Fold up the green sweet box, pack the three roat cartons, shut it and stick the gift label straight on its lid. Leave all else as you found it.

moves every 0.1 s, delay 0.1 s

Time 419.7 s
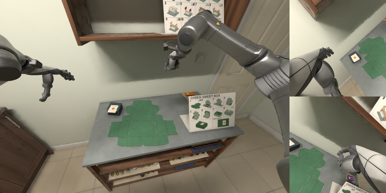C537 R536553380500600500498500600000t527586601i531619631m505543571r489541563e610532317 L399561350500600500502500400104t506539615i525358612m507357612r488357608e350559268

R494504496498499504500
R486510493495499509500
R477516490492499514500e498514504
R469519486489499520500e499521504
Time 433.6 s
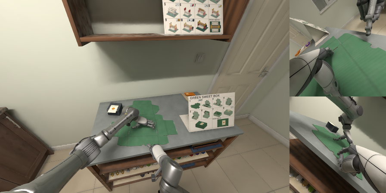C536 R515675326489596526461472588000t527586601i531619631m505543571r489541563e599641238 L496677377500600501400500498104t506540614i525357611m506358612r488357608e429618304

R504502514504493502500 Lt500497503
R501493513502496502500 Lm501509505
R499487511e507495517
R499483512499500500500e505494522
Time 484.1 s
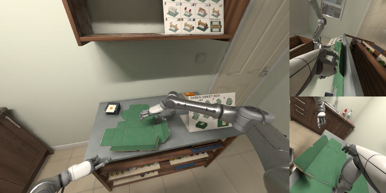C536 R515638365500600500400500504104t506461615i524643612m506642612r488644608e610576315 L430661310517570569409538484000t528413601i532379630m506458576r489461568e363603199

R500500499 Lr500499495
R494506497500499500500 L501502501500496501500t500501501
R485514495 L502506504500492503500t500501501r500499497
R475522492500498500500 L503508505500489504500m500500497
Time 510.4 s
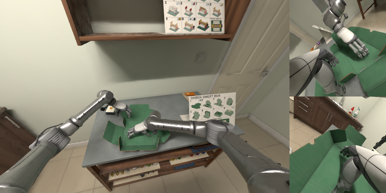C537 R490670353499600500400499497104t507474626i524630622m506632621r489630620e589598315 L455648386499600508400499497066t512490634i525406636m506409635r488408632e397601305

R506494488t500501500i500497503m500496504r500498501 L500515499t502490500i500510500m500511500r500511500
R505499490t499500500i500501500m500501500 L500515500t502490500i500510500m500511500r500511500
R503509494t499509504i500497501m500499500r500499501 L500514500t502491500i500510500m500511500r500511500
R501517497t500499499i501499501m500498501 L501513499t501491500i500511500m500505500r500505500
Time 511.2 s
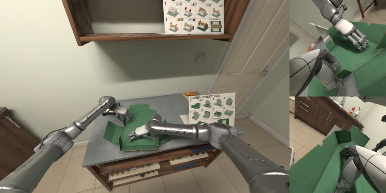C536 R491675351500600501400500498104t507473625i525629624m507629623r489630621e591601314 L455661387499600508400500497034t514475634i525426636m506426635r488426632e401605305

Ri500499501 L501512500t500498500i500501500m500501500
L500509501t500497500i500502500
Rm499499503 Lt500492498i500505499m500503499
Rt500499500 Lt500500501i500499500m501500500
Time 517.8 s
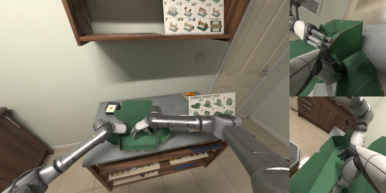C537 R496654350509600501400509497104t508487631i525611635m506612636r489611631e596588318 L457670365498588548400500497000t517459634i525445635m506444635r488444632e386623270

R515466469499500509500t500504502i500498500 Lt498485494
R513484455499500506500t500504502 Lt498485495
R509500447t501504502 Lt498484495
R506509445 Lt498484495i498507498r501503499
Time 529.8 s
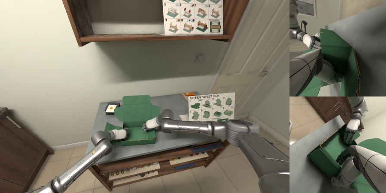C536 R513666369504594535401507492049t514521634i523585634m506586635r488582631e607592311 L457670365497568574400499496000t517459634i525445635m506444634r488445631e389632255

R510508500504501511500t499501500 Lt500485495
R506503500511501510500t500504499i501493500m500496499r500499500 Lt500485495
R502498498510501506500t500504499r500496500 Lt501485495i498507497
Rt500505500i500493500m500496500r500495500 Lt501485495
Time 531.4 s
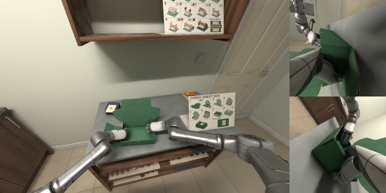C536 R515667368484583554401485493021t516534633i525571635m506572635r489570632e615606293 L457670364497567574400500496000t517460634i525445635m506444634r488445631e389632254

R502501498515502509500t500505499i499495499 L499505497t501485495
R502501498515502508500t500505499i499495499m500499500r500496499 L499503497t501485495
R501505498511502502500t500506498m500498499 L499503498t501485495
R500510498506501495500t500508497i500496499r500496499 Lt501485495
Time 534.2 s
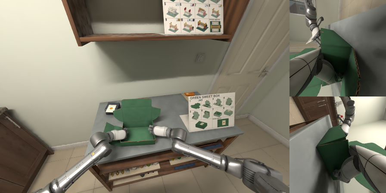C536 R516668368475569568404472494005t517540633i524559634m506563634r489567632e614619279 L457669364497565576400500496000t517460634i525445635m507444634r488445632e389632253

R499504499503499491500t501518494i500497499m499496498 Lt501488496
R498506499503499491500t501515495i499498499m500496498r500494498 Lt501489496
R497508499503500489500t500512496m500496498 Lt501489496
R497511499504500486500t500510496i499497499 Lt501489497
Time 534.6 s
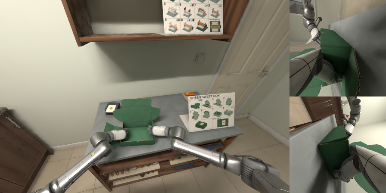C536 R516669368484572567401486492006t517541633i524561635m506563634r489565631e613617282 L457670364497566575400500496000t517460634i524445635m506444634r488445632e388632253

R497512499505501484500t500509497m500496498 Lt501489497
R498512498505501485500t500509497i500495498m500499500r500499500 Lt501489497
R498512499504501490500t500509497i500495498 L499502499t501489496
Rt500508497
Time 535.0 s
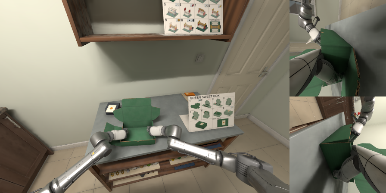C536 R516670369495572569400501492006t517540633i525561634m506562634r489563631e610618285 L457670365497566575400500496000t517460634i524445635m506444634r488445632e389632254

Rt500509498i499496499r500499500
R500510499t500509498
Rt500509498i499497499 L500500500500500500500
Rt500509497
Rt500509497
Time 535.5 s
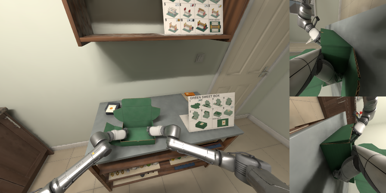C536 R516670369496573569400502492006t517539634i524561634m506562634r489562631e610618285 L457669365497567574400499496000t517460634i524445635m506444634r488445632e389632254

Rt500509497
Rt500509497 L500500500500500500500
Rt500509497
Rt500509497
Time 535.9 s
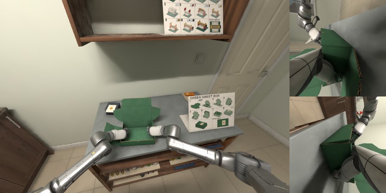C536 R516670369496573569400502492006t517539633i524561634m506562634r489562631e610618285 L457670365496567574400499496000t517460634i524445635m506444634r488445632e389632255

Rt500509497
Rt500509497
R500508498503501503500t501512496i500495498r500499500 L499500500t500495498i500502499r500501499
R501506496502501509500t501512496 L498501499499501499500t500501500i500501500m500501500r500501500
R501506495503501510500t501513496i500494499m500499500 L498500499497501499500i500499500m500499500r500499500
R500507495503501504500t501514496r500499500 L499500499495501499500
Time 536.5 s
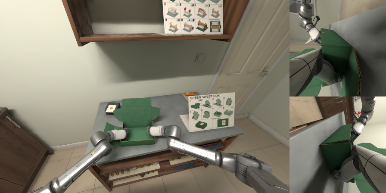C536 R516670368491573568400495493006t517539633i524560634m506562634r489562631e611619282 L457670364498568574400500497001t517462634i524445635m506444634r488445632e388631255

R501507495503500499500t501514495i499495498 L500495500492500499500
R501507496t501514496r500498499 L500487502488500498500i500499500m500499500r500499500
Rt501514496 L500474502484499499500t500502500i500497500m500497500r500497500
Rt501514495 L498461499483498499500t499507500i500491500m500491500r500492500
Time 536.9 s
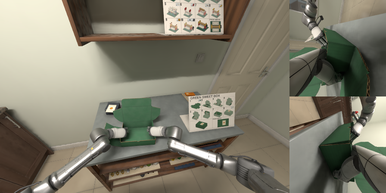C536 R516670368492573568400495494006t517539634i524559634m506562634r489562631e611619282 L457667364499577564400501497003t517462634i524443635m506443634r488443632e384626263

Rt501514495 L495452497483498499500t498510500i500487500m500488501r500486500
Rt501514495 L489450496484498500500t498511500i500486500m500487501r500489499e483469529
Rt501513495 L482450497486499500500t498511500i500487500m500488501r500487500e481467524
Rt501513495 L476453497489500500500t498511500i500488500m500488500r500488500
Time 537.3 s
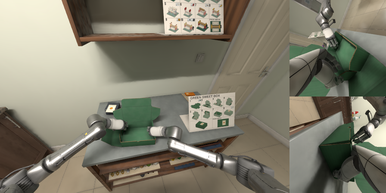C536 R516670367492573568400495494006t517539634i524560634m506562634r489562631e611619281 L452647362497590543400500493032t514474634i524426635m506427635r488428631e377614273

Rt501513495 L468462497492500501500t500501500i501500500m500499500r500497500
Rt501514495 L459475497495500503500t500501500i501500500m501500500r500499500
Rt501514495 L453486497497500504500t500503500i500498500m500498500r501497500
Rt501514495 L450494496498500506500t499508500i500492500m500492500r500492500
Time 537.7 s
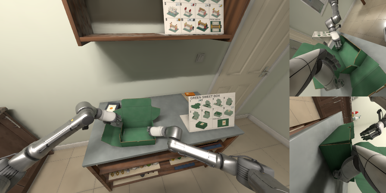C536 R516670367492573568400495494006t517539633i524560634m506562634r489562631e611619281 L436635361494593536400496494040t514479634i525422635m507422635r488422631e367601273

Rt501514495 L450499496499499506500t498510500i500490500m500490500r500490500
Rt501514495 L450502497499499506500t498510500i500489500m500489500r500489500
Rt501514495 L458508497499500506500t500501500i500499500m500499500r500499500
Rt501513495 L472516498t500501500i500499500m500499500r500499500
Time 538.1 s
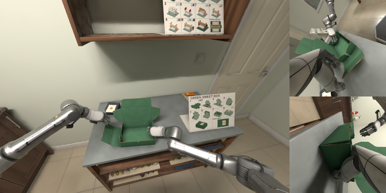C536 R516670367492573568400495494006t517539633i524560634m506562634r489562631e611619282 L418636360487593535401489493062t512489634i525411635m506411635r488410631e359593267

Rt501513495 L485518499500500502500t499503500i500497500m500497500r500497500
Rt501514496 Lt499505500i500494500m500494500r500494500
Rt501514496
Rt501514496 L502499499500500501500t500500499
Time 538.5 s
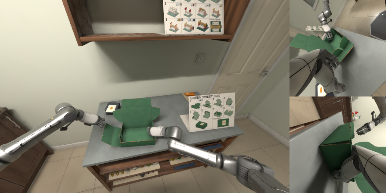C536 R516670367492573568400495494006t517539633i524560634m506562634r489562631e611619282 L412641360485593534401487493068t512492634i525408635m506408635r488407631e359594265

Rt501514495 Lt500499500
Rt501514495
Rt501513495
Rt501513495
Rt501513495 L502498499
Rt501513495 L502497498
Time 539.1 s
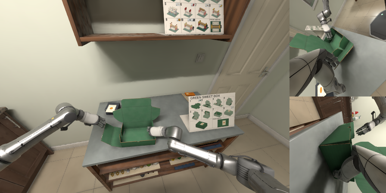C536 R516670367492573568400495494006t517539633i524560634m506562634r489562631e611619282 L412641360485593534401486493068t512491634i525407635m506407635r488406631e359594265

Rt501514495
Rt501514496 L501499499
Rt501513496
Rt501514495
Rt501514495
Rt501514495
Rt501513495
Rt501513495
Rt501513495 L500500499i500501500m500501500r500501500
Rt501513496 L495507497500499500500t500499500r500502500
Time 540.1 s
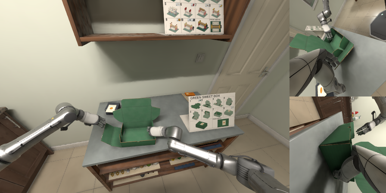C536 R516670367492573568400495494006t517539633i524560634m506562634r489562631e611619282 L412641359485593534401486493068t512491634i525407635m506407635r488406631e359594265

Rt501514496 L490516494499498501500r500501500e501508493
Rt501513496 L494522495
Rt501514495 L503522498t500501500i500499500m500499500r500498500
Rt501514495 L509516500501500496500
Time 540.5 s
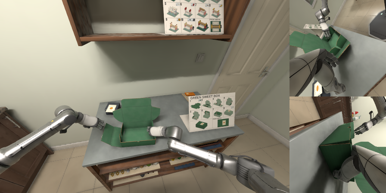C536 R516669367492573568400495494006t517539634i524560634m506562634r489562631e611619282 L410649358484593533401485492067t512491634i525408635m506408635r488407631e360597263

Rt501514495 L512509500501500490500m500498500
Rt501513495 L515497500501500491500t500502500i500497500m500494500r500497500
Rt501513495 L519485501500500496500t500501500i500499500m500494500r500499500
Rt501514495 L522479501500500499500t499503500i500497500m500490500r500497500
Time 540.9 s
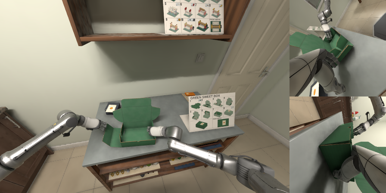C536 R516669368492573568400495494006t517539633i524560634m506562634r489562631e612619282 L416649359493594534400496491070t512492634i525405635m506408635r488404631e361600262

Rt501514495 L524479501t500501500i500499500m501492500r501500500
Rt501513496 L524482501t499504500i500496500m501490500r500497500
Rt501513496 L524483502t500502500i500498500r500498500
Rt501514496 L532485502500500499500t499505500i500496500m500492500r500495500
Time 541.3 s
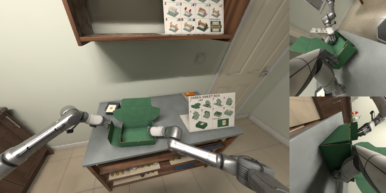C536 R516669367492573568400495494006t517539633i524560634m506562634r489562631e611619282 L425641359493594534400496491079t511496634i525402635m507399635r489402631e363599267

Rt501514495 L541486503t499506500i500494500m500491500r500494500
Rt501514495 L545491503
Rt501513495 L544496504
Rt501513495 L540504503m500499500
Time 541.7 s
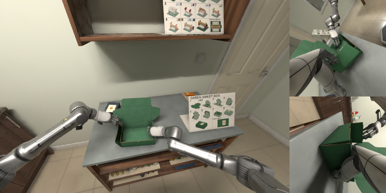C536 R516669367492573568400495494006t517539633i524560634m506562634r489562631e611619282 L442637361494594534400497491092t510502634i525397635m507391635r489396631e369603275

Rt501513495 L535510502m500501500
Rt501513496 L530515501e522518510
Rt501513496 L526518501m500503500e521518507
Rt501513496 L517514500i500498500m500504500e515513504
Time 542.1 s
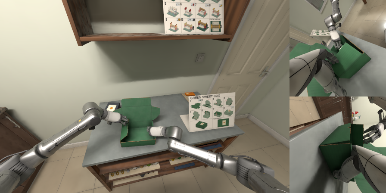C536 R516669367492573568400495494006t517539633i524560634m506562634r489562631e611619282 L455643362494594534400497491090t510502634i525399636m507392635r489396631e378610280

Rt501514495 L507506500m500504500
Rt501514495 Li500496499
Rt501513495
Rt501513495 L501500499i500496499
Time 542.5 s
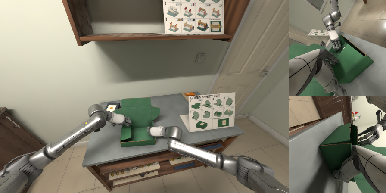C536 R516669367492573568400495494006t517539633i524560634m506562634r489562631e611619282 L456645362494594534400497491089t510502634i524398635m507396635r489396631e379611280

Rt501513495 L501505500
Rt501513496 L502512500
Rt501513496 L503517500i501497500
Rt501513496 L504518500
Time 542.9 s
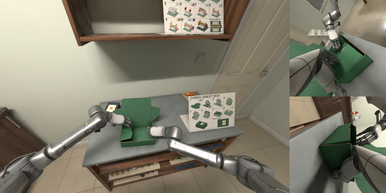C536 R516669367492573568400495494006t517539633i524560634m506562634r489562631e611619282 L457648362494594534400497491090t510502634i524395635m507396635r489396631e380613279

Rt501514495m500498499 L505519500i501499500
Rt501514495 L504520499t500501499i500501500m500501500r500501500
Rt501514495 L503517499t500498499i500506500m500505500r500504500
Rt501514495 L503511500500501499500t501494500i500506500m500505500r500505500
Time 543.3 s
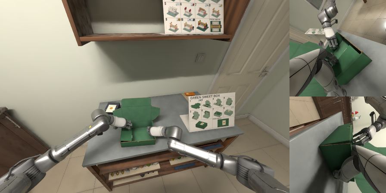C536 R516669367492573568400495494006t517539633i524560634m506561634r489562631e611619282 L458656362494594534400497491090t510502634i525395635m507397635r489397631e383616278

Rt501514495 L504507500i500506500m500505500r500505500
Rt501514495 L504506500500500499500t501494500i500506500m500505500r500505500
Rt501514495 L504506499t500498500i500502500m500501500
Rt501514495 L504506500501500499500t500493500i500504500m500502500r500505500
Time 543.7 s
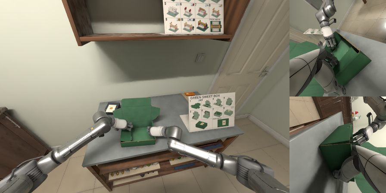C536 R516669367492573568400495494006t517539633i524560634m506561634r489562631e611619282 L459659362496594534400499492075t511495634i524404635m507404635r489404631e384618277

Rt501514495 L503506500501500499500t500494500r500504500
Rt501514495 L502506500500500499500t500493500i500505501m500503500r500504500
Rt501514495 L502506499500500499500t500494500i501505501m500505500r500505500
Rt501514495 L502506499500500499500t500494500i501505500m500505500r500505500
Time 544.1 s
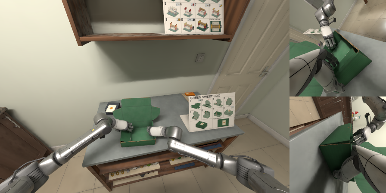C536 R516669367492573568400495494006t517539633i524560634m506561634r489562631e611619282 L460661362498594534400501492065t512488634i524408635m506406635r489409631e385619276

Rt501514495 L502506499500500499500t500495500i500505500m500504500r500505500
Rt501514495 L501506499t500495500i500505500m500504500r500505500
Rt501514495 L500505499500500501500t500495500i500505500m500504500r500505500
Rt501514495 L500505500500500503500t500495500i500505500m500505500r500505500
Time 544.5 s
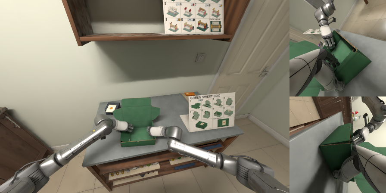C536 R516669367492573568400495494006t517539633i524560634m506561634r489562631e611619282 L461664362499594534400502492051t513481634i524415635m506412635r489416631e385620276

Rt501514495 L500505500500500504500t500495500i500505500m500505500r500504500
Rt501514495 L499505500500500505500t500495499i500504500m500505500r500504500
Rt501514495 L499504499500500506500t500493499i500505500m500505500r500504500
Rt501514495 L499504499500500506500t500492498i500506499m500505499r500504500
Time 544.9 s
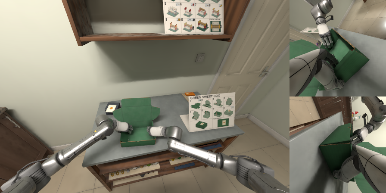C536 R516669367492573568400495494006t517539633i524560634m506561634r489562631e611619282 L460666362494594534400496492043t514477634i524419635m506418635r489421631e386620277

Rt501514495 L499503499500500505500t500491498i500506499m500504499r500504500
Rt501514495 L499503499499500505500t500490498i500506499m500504499r500503500
Rt501514495 L498502499t500490499m500503500r500502500
Rt501514495 L497501499500500499500t499490498i500506499m500503500r500502500
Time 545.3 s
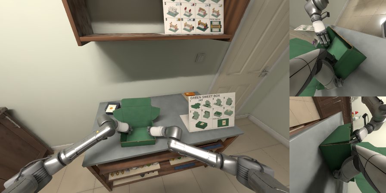C536 R516669367492573568400495494006t517539633i524560634m506561634r489562631e611619282 L459667362487593533401489492032t515472633i524425635m506423634r489425631e387619279

Rt501514495 L495502499501500493500t499489498i500506499m500503500r500503500
Rt501514495 L493502498502500487500t499490498i500508499m500503500
Rt501514495 L494501498506500487500t499491499i500509499m500503500r500502500
Rt501514495 L496500497511499490500t498492499i499511498m500504500r500502500
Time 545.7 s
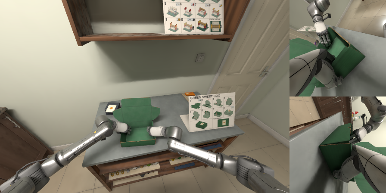C536 R516669367492573568400495494005t517539633i524560634m507562634r489562631e611619282 L458668362499593536400503492024t516466632i525425635m506426635r489429631e384620273

Rt501514495 L497499497515498493500t498493498i499512497m500505499r500503500
Rt501514495 L498499497517498494500t498492498i499512497m500505499r500504500
Rt501514495 L498499498517498494500t498492498m500505499e504516468
Rt501514495 L498499498517498493500t497492498r500503499
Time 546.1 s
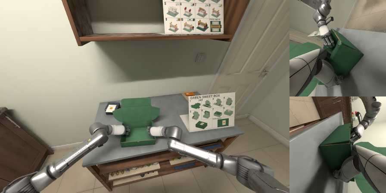C536 R516669367492573568400495494005t517539633i524560634m507562634r489562631e611619282 L457668362507583555401514491020t516465633i526429635m506429635r489431632e383626260

Rt501514495 L497499498516497493500t497491498m500504499r500504499
Rt501514495 L497500498516497494500t497491498i498510498m500505499
Rt501514496 L498503499512498499500t497491497m500505498
Rt501514496 L499508500505500505500t496491497m500506498r500505498
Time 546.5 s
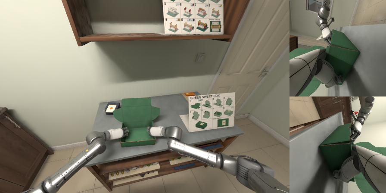C536 R516670367492573568400494494005t517539633i524560634m507562634r489562631e611619282 L457668362511571570403523492019t516465633i525430635m507430635r489431632e385631250

Rt501514495r500498499 L499509501501500511500t496490497
Rt501514495 L500509501501500514500t496490498
Rt501514495 L501510501501500515500t500490497i499506498r500501500
Rt501514495 L502511500501500515500t500490497i500505499
